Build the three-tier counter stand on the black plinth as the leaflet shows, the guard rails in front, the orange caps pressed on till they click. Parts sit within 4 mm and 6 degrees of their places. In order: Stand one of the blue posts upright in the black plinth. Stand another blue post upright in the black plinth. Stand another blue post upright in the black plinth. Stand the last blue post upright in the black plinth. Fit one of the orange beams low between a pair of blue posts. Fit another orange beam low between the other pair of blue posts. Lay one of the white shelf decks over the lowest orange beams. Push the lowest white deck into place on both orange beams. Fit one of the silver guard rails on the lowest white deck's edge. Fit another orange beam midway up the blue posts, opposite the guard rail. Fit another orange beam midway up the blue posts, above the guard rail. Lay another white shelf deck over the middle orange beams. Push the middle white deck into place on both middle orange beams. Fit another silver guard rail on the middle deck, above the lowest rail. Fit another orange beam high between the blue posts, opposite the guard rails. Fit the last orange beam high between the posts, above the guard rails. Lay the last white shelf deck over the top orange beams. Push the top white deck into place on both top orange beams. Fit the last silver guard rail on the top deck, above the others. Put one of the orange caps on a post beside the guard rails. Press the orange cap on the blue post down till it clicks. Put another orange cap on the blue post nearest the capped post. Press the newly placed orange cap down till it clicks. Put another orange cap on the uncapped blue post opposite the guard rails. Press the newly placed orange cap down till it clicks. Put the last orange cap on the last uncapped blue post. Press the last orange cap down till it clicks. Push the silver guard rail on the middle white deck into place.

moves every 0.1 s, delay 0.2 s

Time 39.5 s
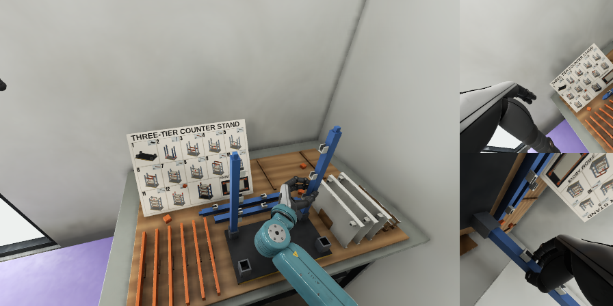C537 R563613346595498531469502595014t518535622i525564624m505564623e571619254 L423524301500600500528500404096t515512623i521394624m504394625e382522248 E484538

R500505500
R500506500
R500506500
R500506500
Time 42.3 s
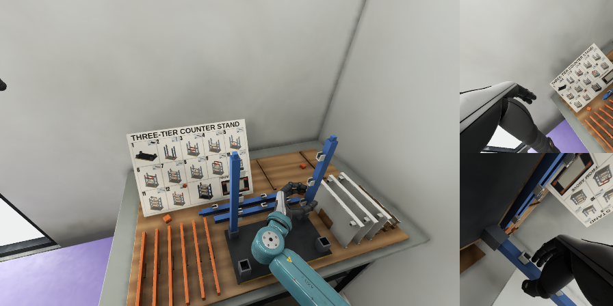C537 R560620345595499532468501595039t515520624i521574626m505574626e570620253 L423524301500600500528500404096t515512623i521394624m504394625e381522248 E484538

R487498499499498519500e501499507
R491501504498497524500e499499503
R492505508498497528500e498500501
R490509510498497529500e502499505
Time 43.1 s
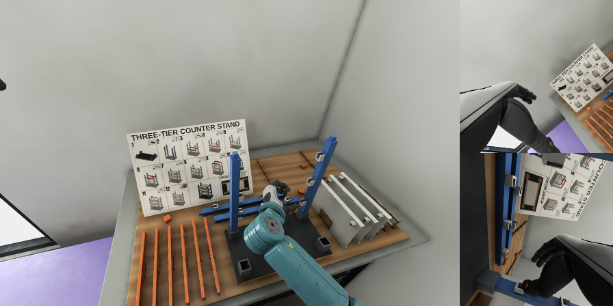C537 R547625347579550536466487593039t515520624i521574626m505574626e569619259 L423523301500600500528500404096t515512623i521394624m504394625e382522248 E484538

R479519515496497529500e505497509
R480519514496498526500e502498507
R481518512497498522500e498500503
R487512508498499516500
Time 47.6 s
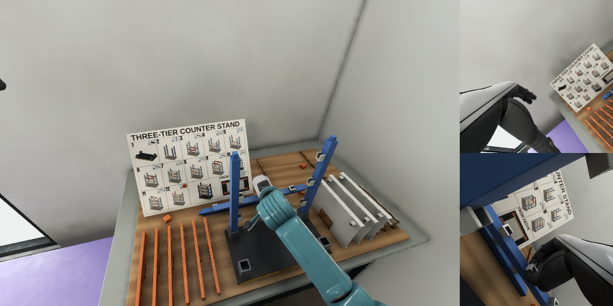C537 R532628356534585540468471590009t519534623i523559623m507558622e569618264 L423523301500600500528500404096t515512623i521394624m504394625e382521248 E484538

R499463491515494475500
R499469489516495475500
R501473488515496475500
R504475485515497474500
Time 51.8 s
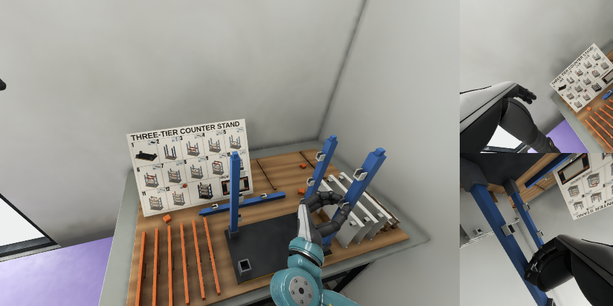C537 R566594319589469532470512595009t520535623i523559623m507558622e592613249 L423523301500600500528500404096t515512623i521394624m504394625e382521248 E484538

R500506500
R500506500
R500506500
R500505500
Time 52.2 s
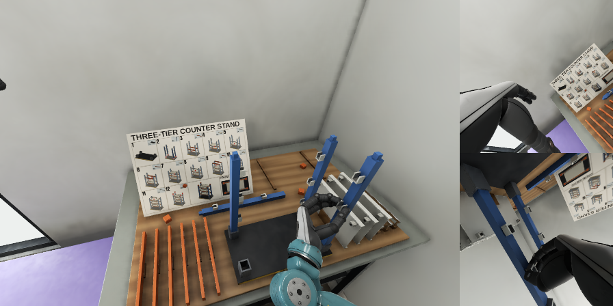C537 R566597319589469532470512595009t520535623i523559623m507558622e592613249 L423523301500600500528500404096t515512623i521394624m504394625e382521248 E484538

R500505500
R500505500
R500506500
R500506500
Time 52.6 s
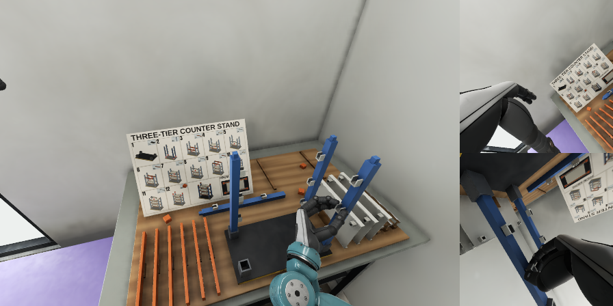C537 R566599319589469532470512595009t520535623i523559623m507558622e592613248 L423523301500600500528500404096t515512623i521394624m504394625e382521248 E484538

R500506500
R500505500
R500505500
R500505500
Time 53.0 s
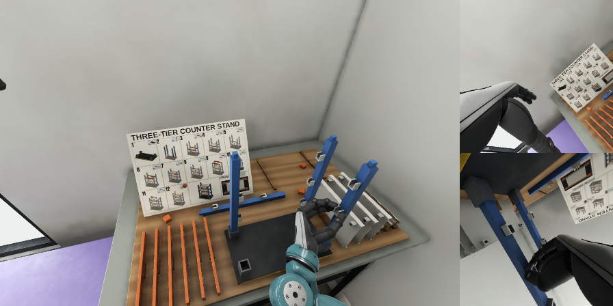C537 R566602319589469532470512595009t520535623i523559623m507558622e592613248 L423523301500600500528500404096t515512623i521394624m504394625e382521248 E484538

R500504500
hold
hold
R500501500t500516494i499492497m499493497
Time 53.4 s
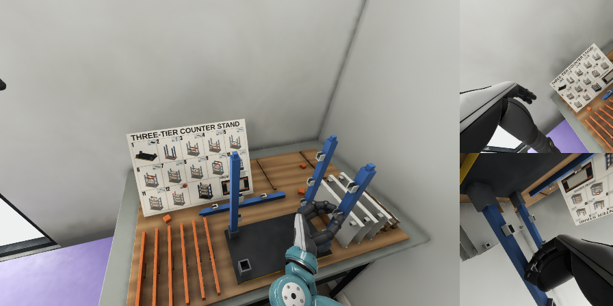C537 R566604319589469532470511595009t519535623i523559623m507558622e592614247 L423523301500600500528500404096t515512623i521394624m504394625e382521248 E484538

Rt500505498i500498499m500498499
Rt500499500i500501500m500501500
Rt500499500i500501500
Rt500499500i500502500m500502500
Rt500498500i500502500m500502500
Rt499492500i500508501m500507501
Rt498488500i499512501m499512502
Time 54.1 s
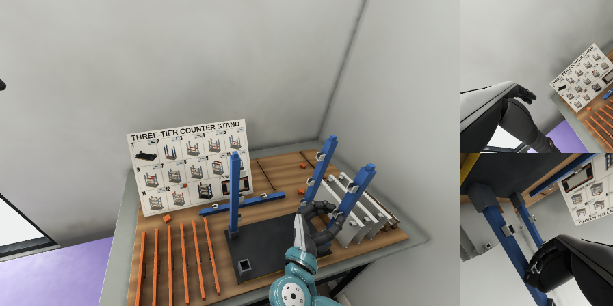C537 R566604319589469532470512595014t519532623i523562624m506560622e592614247 L423523301500600500528500404096t515512623i521394624m504394625e382521248 E484538

Rt497490501i499509501
Ri499505501m498507502
hold
Ri499501500
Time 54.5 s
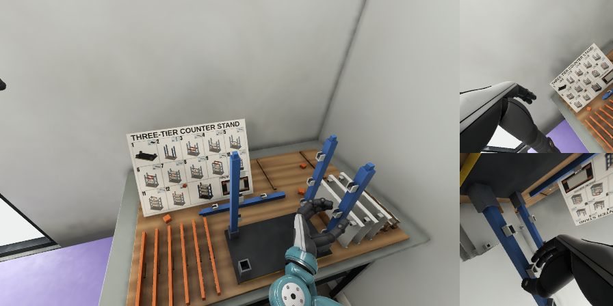C537 R566604319589469532470512595038t516520624i522573625m505572624e592614247 L423523301500600500528500404096t515512623i521394624m504394625e382521248 E484538

Rt499500500
hold
R499500499
R494500498
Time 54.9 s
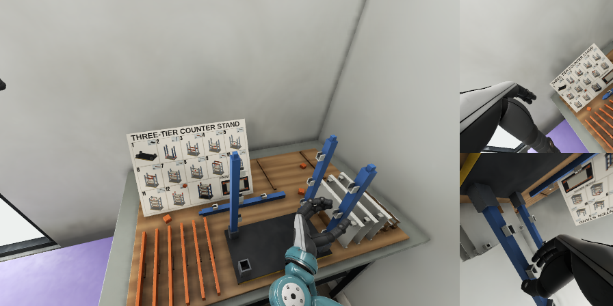C537 R566604319589469532470512595039t516519624i521574625m504574625e592614247 L423523301500600500528500404096t515512623i521394624m504394625e382521248 E484538

R487501496
R481502494m500501500
R479503493500500501500
R484504498500500504500e484505503
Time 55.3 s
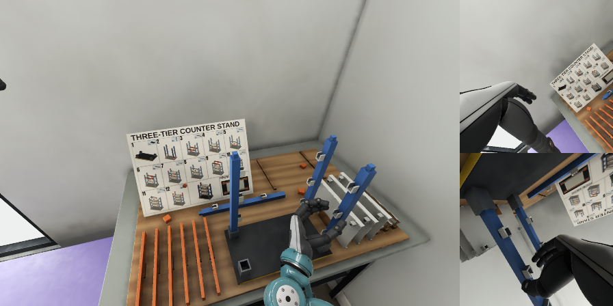C537 R562605318589469532470512595039t515519624i521574625m504574625e589615247 L423523301500600500528500404096t515512623i521394624m504394625e382521248 E484538

R490507507499500509500
R491512518498499516500
R490516527497499522500
R489517532496498525500
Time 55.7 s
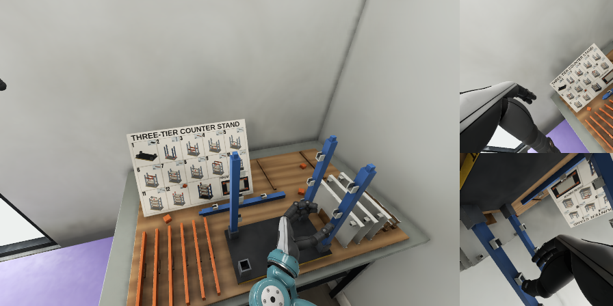C537 R556608318592477532469510595040t515519624i521574625m504574625e582617248 L423524301500600500528500404096t515512623i521394624m504394625e382522248 E484538

R490516534495497527500
R492515532494496528500
R493513530493496528500
R492511528492496528500e494499514
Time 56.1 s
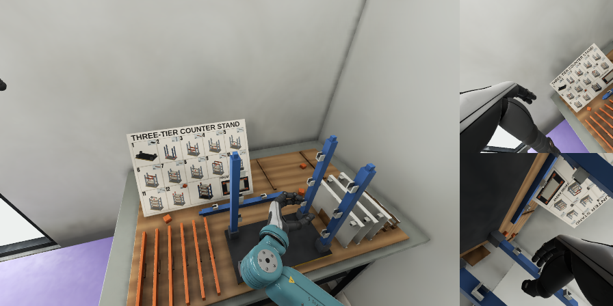C537 R552616332593514535464503593040t515519624i521574625m504574625e574619253 L423524301500600500528500404096t515512623i521394624m504394625e382522248 E484538

R492510527491496528500
R492510527491496528500
R492511526491497527500
R491511525490498527500
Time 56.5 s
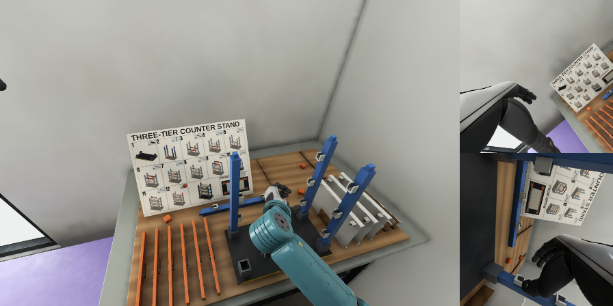C537 R548622344577554535459499591040t515519624i521574625m504574625e571619258 L423524301500600500528500404096t515512623i521394624m504394625e382522248 E484538

R489512525489499527500e499494523
R487513525489500527500e502492527
R486515525488501526500
R481517524488503526500e493493522
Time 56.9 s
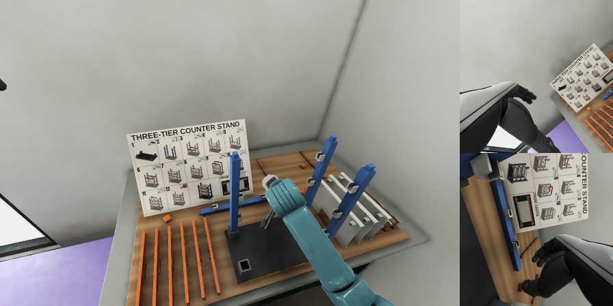C537 R542629356545586524459496591040t515519624i521574625m504574625e568617269 L423524301500600500528500404096t515512623i521394624m504394625e382522248 E484538

R477520521489505525500e494492521
R474522516490507522500e497493517
R474523511492508518500e498494512
R483518505495506513500e501496506
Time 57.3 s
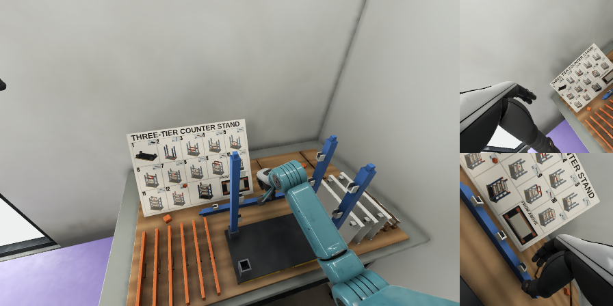C537 R533637363516598508465498594040t515519624i521574625m504574625e566614276 L423523301500600500528500404096t515512623i521394624m504394625e382521248 E484538

R492512501497504508500e503499501
R497506500e502500500
hold
hold
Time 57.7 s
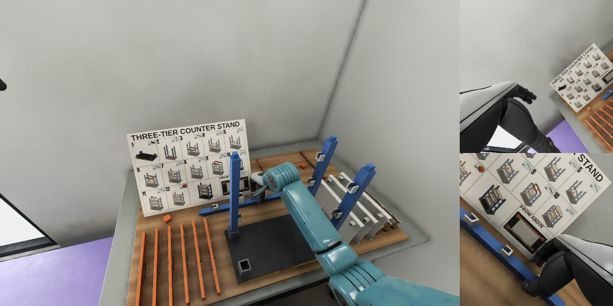C537 R526644365500600500473500596040t515519624i521574625m504574625e566612280 L423524301500600500528500404096t515512623i521394624m504394625e381521248 E484538

hold
R501507500t500502500i500498500m500498500
R501514500t500506499i500497500
R500516500t500502500i500499500
R500515500t500506499i500497500m500498500
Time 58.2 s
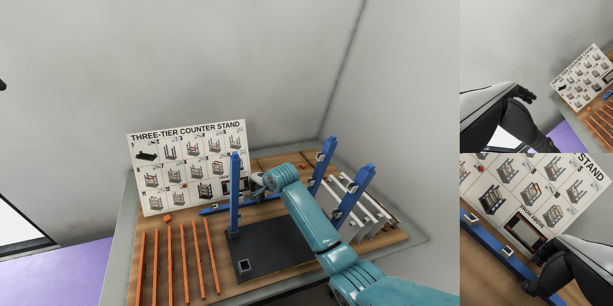C537 R526645365500600500473500596039t515520624i521574625m504574625e566612280 L423524301500600500528500404096t515512623i521394624m504394625e382522248 E484538

R500509500t500498500i500500501m500499500
Ri500501500
Rm500501500
hold
